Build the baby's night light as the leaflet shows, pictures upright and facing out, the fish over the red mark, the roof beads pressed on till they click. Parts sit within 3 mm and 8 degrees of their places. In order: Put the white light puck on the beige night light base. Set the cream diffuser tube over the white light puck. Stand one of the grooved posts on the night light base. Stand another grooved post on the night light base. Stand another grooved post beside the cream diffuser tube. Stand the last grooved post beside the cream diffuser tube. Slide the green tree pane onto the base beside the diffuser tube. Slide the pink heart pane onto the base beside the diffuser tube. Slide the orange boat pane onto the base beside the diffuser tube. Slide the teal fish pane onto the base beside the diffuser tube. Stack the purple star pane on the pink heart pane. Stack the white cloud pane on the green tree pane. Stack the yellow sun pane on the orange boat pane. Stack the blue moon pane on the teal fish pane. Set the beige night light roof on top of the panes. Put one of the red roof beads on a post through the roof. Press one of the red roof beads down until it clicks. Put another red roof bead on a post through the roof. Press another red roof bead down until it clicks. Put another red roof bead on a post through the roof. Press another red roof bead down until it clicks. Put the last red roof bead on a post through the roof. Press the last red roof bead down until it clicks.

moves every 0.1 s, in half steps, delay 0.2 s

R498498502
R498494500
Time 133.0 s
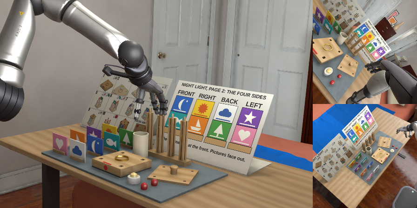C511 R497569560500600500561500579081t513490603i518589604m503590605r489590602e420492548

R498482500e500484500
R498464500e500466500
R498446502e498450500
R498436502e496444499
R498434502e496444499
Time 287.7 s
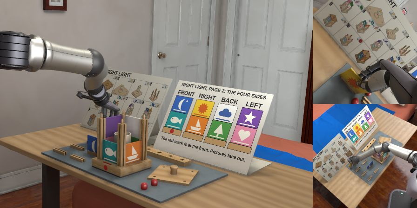C511 R457612690500600500568500573001t513530604i520544605m505544605r492534555e449539603

Rr500500498
R498488498r500500498
R498470498r500500498
R498446498
R498424498500498500500i500497499m499496498r500500498
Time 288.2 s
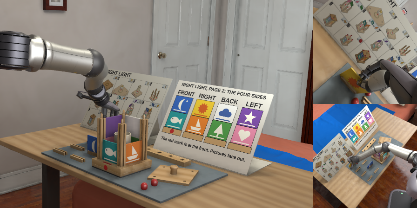C511 R457612690500600500568500573000t513531604i519544605m506544605r492534552e449539603

R499402492500496500500e529452478
R502378482500490500500e542446461
R507364467500484500500r500501499
R513358447500474500500
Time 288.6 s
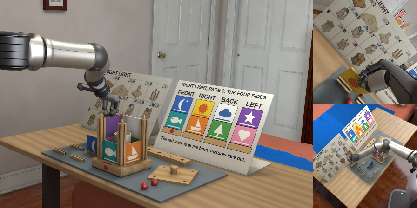C511 R458599690500600500567500574000t513531604i520544605m506544605r492534549e454531600

R521366424500462500500
R527378403500450500500
R532398383500440500500e566474360
R536416370498432500500e557498346
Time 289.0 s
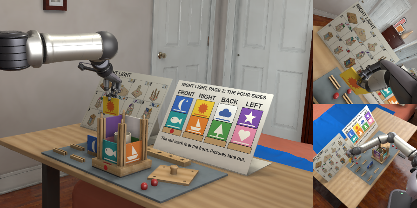C511 R461577681500600500555499583000t513531604i520544605m505544605r492535549e465521585

R539436360498428500500
R542452354500424500500
R543464350500422500500
R543470348500420500500
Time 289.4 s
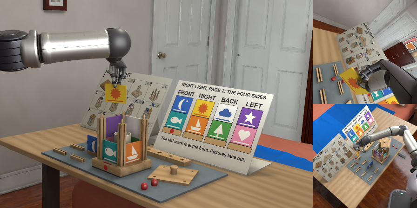C511 R466565663500600500526500597000t513531604i520544605m505544605r492535549e472521566

R545472349500420500500
R545472351500420500500
R545474351500420502500
R544474353500420502500
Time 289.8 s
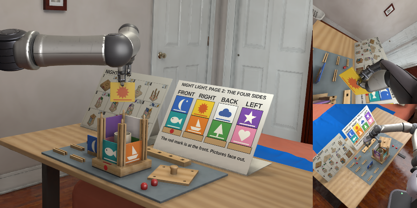C511 R475559636501600500477500597000t513531604i520544605m505544605r492535549e473525539

R539488364500426502500
R534512386500438502500
R523536418498456500500
R512548453498474500500
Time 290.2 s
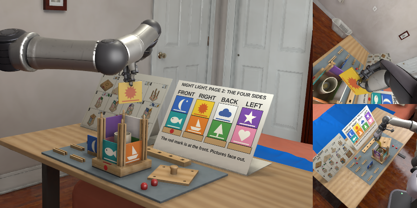C511 R482555615500600501442499581000t513531604i520544605m505544605r492535549e471527530

R505542480
R501526494
hold
hold
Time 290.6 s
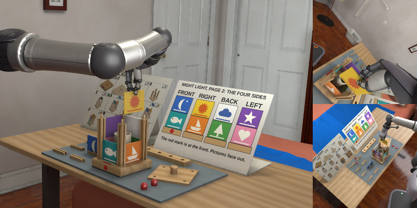C511 R485562604500600501427499568000t513531604i520544605m505544605r492535549e470529526

R498500502
hold
R496502501t500507498i499498499r499501499
R492512497511496493500
R489524492520492487500
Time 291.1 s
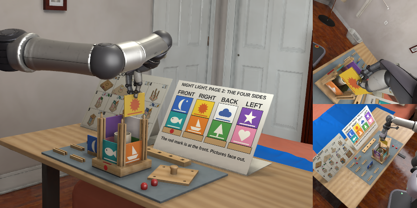C511 R485563604500600501427500568000t513531604i520544605m505544605r492535548e470529526

R487528490525492483500
R489526490520496485500
R489518492509498491500
R489510492500500500500
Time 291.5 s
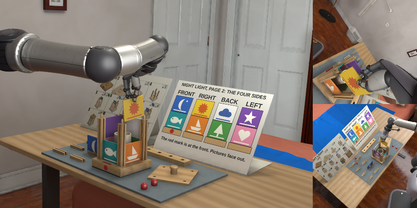C511 R484567603507599512424498565000t513531604i520545605m505544605r491536548e467531520

R492502497491500509500
R498500502486500514500
R503502506484500516500
R507508509484500514500
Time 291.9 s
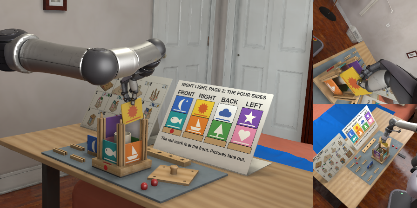C511 R483569602505599510424497565000t513531604i520545605m505544605r491536548e467531520

R509512511488500511500
R508516513
R507512509
hold
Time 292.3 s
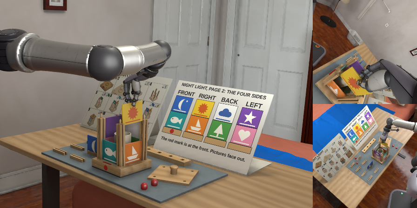C511 R484570603499600503424497565000t513531604i520545605m505544605r491536548e469530524

R500502502
hold
hold
hold
R498498502500494500500
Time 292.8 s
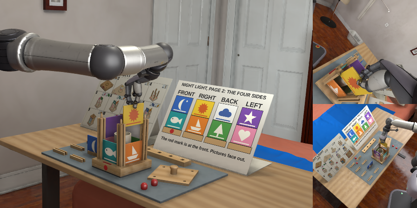C511 R485572604498600502424497565000t513531604i520545605m505544605r491536548e470529526

R500498502500490500500
hold
R498498502498496500500
hold
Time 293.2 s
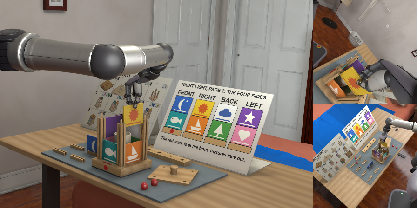C511 R485572604498600502422497563000t513531604i520545605m505544605r491536548e470529526

hold
R498498500500502500500
hold
hold
